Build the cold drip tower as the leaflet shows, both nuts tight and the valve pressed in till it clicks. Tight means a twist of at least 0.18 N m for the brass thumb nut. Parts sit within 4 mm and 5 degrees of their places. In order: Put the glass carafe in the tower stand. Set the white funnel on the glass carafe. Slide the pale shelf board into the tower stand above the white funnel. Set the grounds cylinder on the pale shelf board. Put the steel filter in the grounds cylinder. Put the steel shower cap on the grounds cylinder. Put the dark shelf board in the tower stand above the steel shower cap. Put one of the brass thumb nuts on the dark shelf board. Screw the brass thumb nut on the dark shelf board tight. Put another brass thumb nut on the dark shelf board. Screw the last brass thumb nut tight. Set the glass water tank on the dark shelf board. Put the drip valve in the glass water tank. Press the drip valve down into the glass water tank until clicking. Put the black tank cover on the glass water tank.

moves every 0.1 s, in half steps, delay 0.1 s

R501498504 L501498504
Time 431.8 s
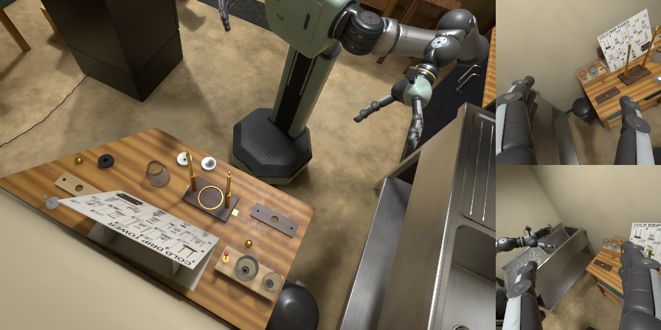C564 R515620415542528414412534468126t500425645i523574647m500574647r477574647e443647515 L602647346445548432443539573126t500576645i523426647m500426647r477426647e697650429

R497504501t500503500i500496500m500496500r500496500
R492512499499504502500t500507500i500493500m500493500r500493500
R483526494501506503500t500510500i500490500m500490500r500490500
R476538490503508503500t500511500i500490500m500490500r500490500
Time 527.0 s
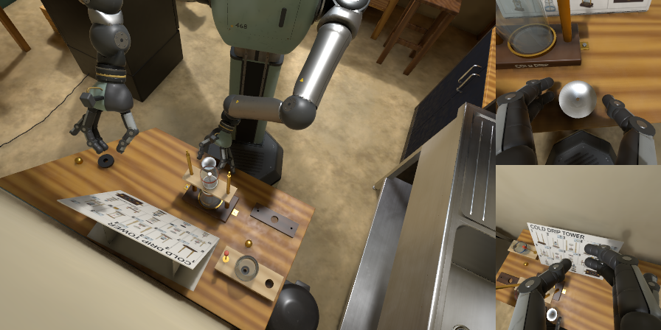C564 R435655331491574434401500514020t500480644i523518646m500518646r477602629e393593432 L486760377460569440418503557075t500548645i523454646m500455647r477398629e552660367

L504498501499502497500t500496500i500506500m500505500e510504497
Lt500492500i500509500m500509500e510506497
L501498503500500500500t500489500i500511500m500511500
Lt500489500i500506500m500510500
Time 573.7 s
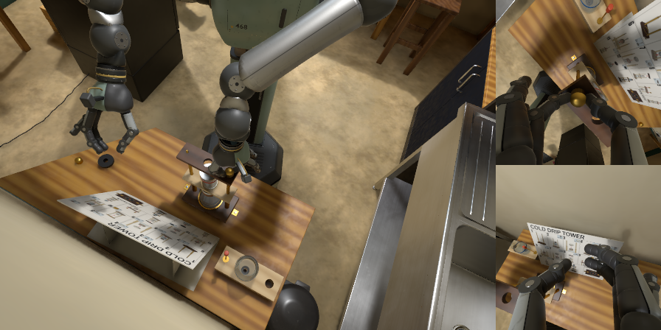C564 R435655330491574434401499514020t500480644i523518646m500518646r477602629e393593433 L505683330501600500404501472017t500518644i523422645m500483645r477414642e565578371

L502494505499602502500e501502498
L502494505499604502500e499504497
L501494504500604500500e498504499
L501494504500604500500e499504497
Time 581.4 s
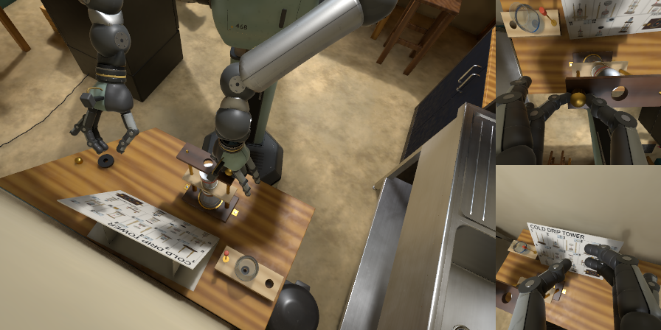C564 R435655331491574434401499514020t500480644i523518646m500518646r477602629e393593433 L505683330500600500423500564017t500518644i523422645m500483646r477421645e565578371

L501494504499596502500
L502494505499560502500
L502494505500522500500
hold
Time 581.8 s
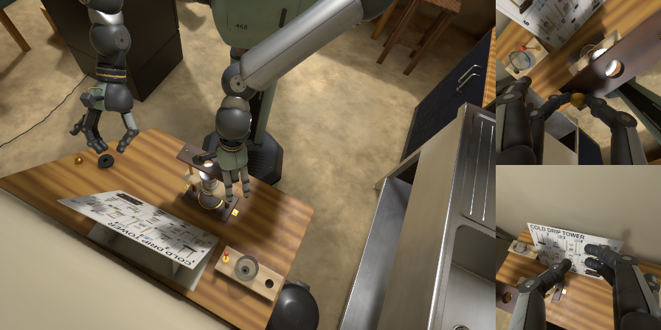C564 R435655331491574434401499514020t500480644i523518646m500518646r477602629e393593433 L505683330500600500469500595017t500518644i523422645m500483646r477421645e564577373

hold
Lt500476487m500536479r500501500
L503494503499496502500t500491497m500514495
Lt500501500m500500501r500499500
L503494503502488501500m500500501r500499500
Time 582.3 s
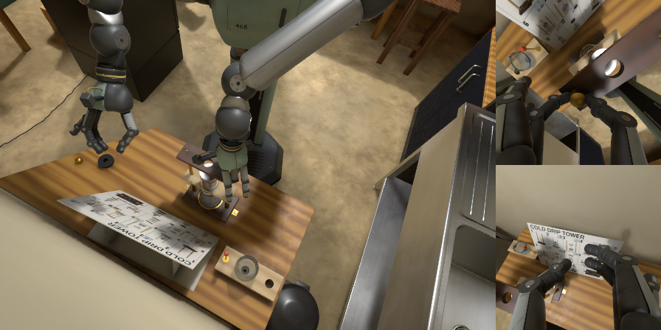C564 R435655331491574434401499514020t500480644i523518646m500518646r477602629e393593433 L505683330500600499469501595019t500518644i523422645m500482646r477422645e564577373

L503496503502456501500t500501500m500500499
L504498501500420500500
L504500501500402500500t500503500m500499499
L504500501502396501500t500506500i500492496m500497499r500493496
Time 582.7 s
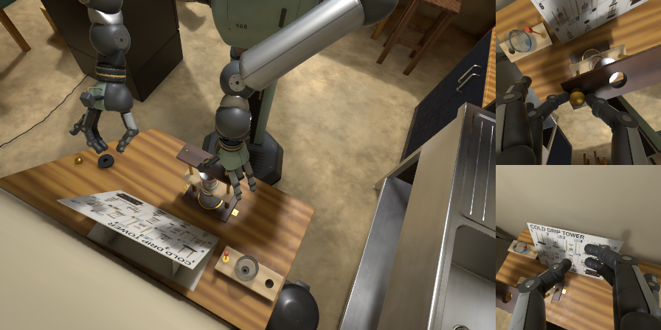C564 R435655331491574434401500514020t500480644i523518646m500518646r477602629e393593433 L505682330500600499433500574023t500520645i523422645m500479647r477420645e566578371

L503500503502396501500t500507500i500486492m500496500r500487493
L503498503500396500500t500504500i500484491r500486492
L503498503500396500500i500485490r500488492
L503498503500396500500i500488491r500493494
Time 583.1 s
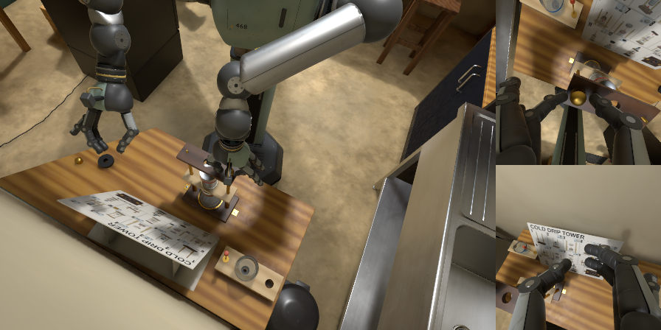C564 R435655331491574434401499514020t500480644i523518646m500518646r477602629e393593433 L505682330500600500400500505033t500526645i523407637m500476646r477407637e569584366

L503500503500398500500i500495495
L504500501500398500500i500496497r500496497
L504500501500396500500i500496496e500516494
L501498503499396502500i500497498e496506499
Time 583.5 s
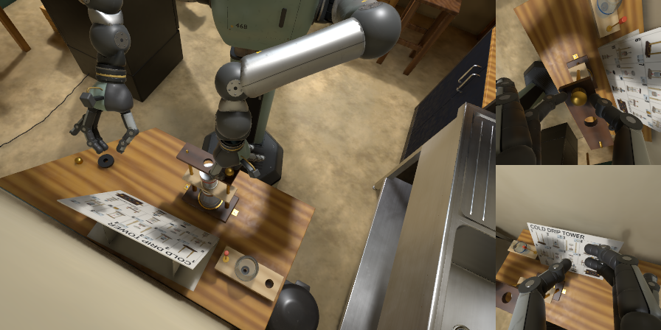C564 R435655331491574434401500514020t500480644i523518646m500518646r477602629e393593433 L505683330500600500426500433033t500526645i523402633m500475646r477405636e571590363

L501496503499398502500i500496496r500496497e496500501
L503498503502398501500r500496496e494502500
L503498503502396501500i500497497r500496496e494502500
L501500503500396500500e493500502
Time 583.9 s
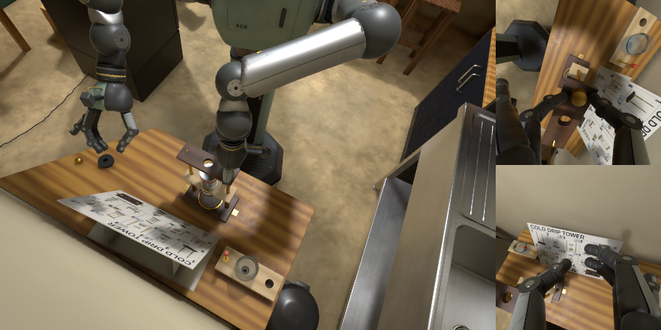C564 R435655331491574434401500514020t500480644i523518646m500518646r477602629e393593433 L505682331500600500495500400033t500526645i523399630m500475646r477400632e571591363

L504498501500398500500e496502501
L503498503500396500500e496502501
L503498503499396502500e497506497
L503498503499398502500e496502499
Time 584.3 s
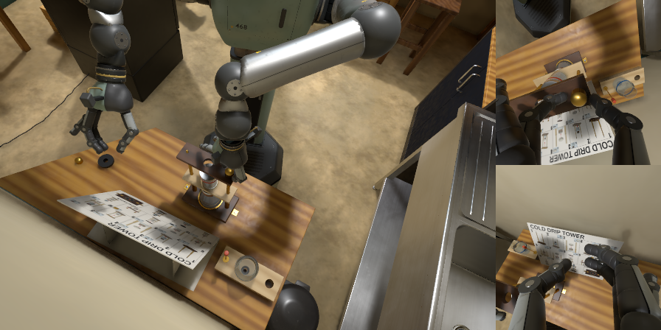C564 R435655331491574434401499514020t500480644i523518646m500518646r477602629e393593433 L505682331500600500567500426033t500526645i523398629m500475646r477398629e571590363

L504500501502396501500e496504499
L502498501502396501500e494504500
L501498503500396500500e496502501
L503498503500398500500e498504499
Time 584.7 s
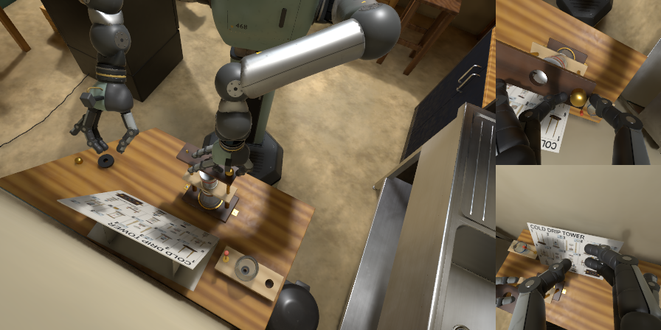C564 R435655331491574434401499514020t500480644i523518646m500518646r477602629e393593433 L505683330500600500600500495033t500526645i523398629m500475646r477398629e571591363

L503498503499396502500e497498501
L504498501499396502500e498502499
L503498503500398500500e496504499
L503500503502404501500
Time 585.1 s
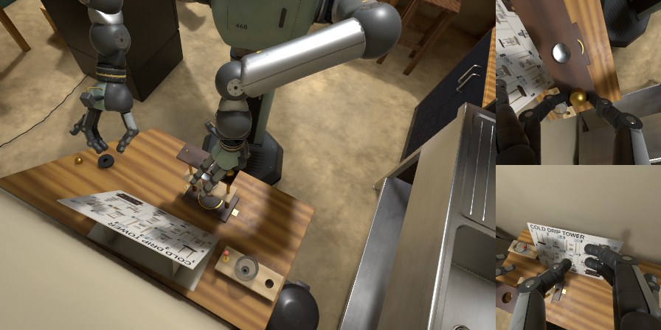C564 R435655331491574434401499514020t500480644i523518646m500518646r477602629e393593433 L505682330500600500574500567033t500526645i523398629m500475646r477398629e571590363

L502498501500440500500
hold
L503498503
L503498503499500502500
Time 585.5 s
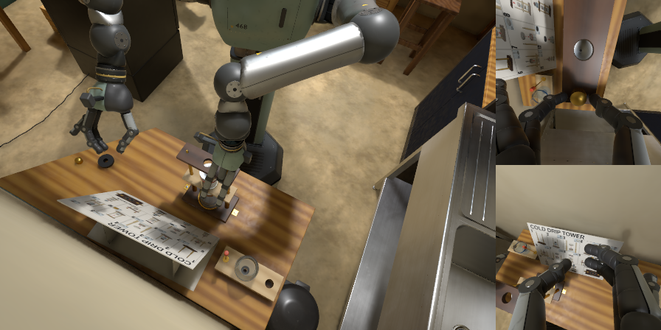C564 R435655330491574434401499514020t500480644i523518646m500518646r477602629e393593433 L505683330500600500545500589033t500526645i523398629m500475646r477398629e571592362

L503498503
Le492496504
hold
hold
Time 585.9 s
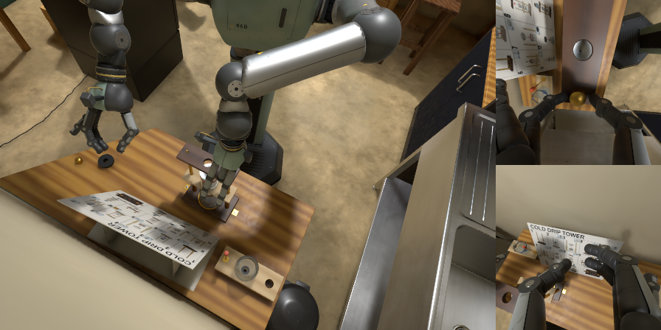C564 R435655331491574434401499514020t500480644i523518646m500518646r477602629e393593433 L505683330500600500545501589033t500526645i523398629m500475646r477398629e572592362

L501500503500502500500t500499500m500501500
Lt500495500m500505500
L504498501500502500500t500492500m500508500
L504498501500510500500t500490500m500511500
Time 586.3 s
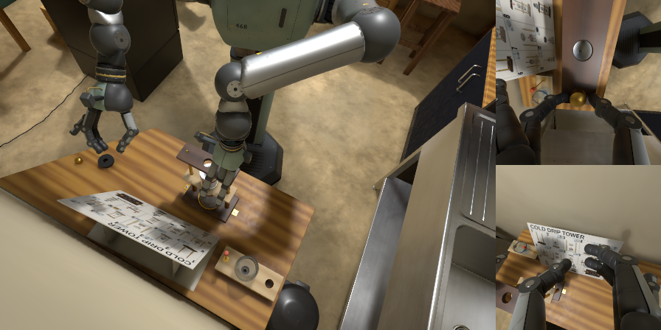C564 R435655331491574434401500514020t500480644i523518646m500518646r477602629e393593433 L505683330500600500546500589029t500524645i523398629m500478646r477398629e571592362

L503498503500544500500t500492498i500501501m500512496r500502502
L503498503500578500500t500481492i500505504m500528486r500504504e490480511
L501498503500596500500t500471483i500506505m500543471r500506505
L501498503498602499500t500469482i500506505m500545468r500506505
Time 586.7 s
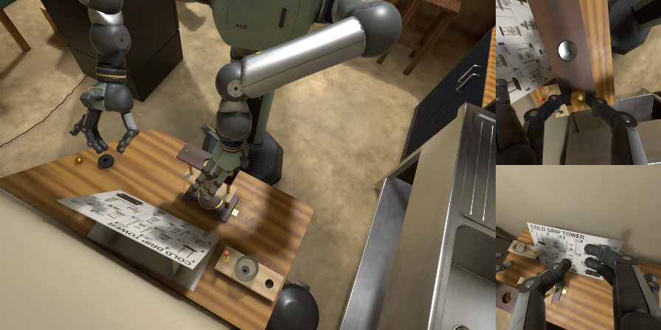C564 R435655330491574434401499514020t500480644i523518646m500518646r477602629e393593433 L505683330500600500578500563019t500519645i523400631m500483646r477399631e571590363

L501496503498602499500t500468482i500506505m500546469r500506505e485474518
L501494503500604500500i500507505r500506505
L501494503500604500500i500507505r500507505
L501494504500602500500i500507504
